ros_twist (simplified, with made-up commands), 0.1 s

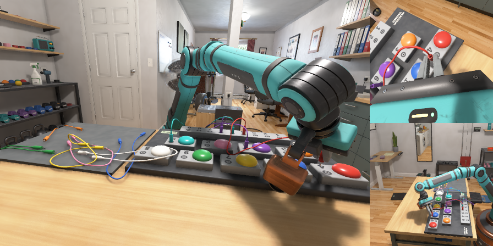R 615 679 97, -58 36 -73, 53 85 -1, 11. Base. Camera 1115 511 289, -89 -35 -29, -38 92 3

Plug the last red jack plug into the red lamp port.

twist: {linear: {x: -0.004, y: 0.032, z: -0.033}, angular: {x: 0.00, y: 0.00, z: 0.00}}
gripper: {position: 0.000}
cmd_vel: {linear: {x: 0.000, y: 0.000}, angular: {z: 0.00}}
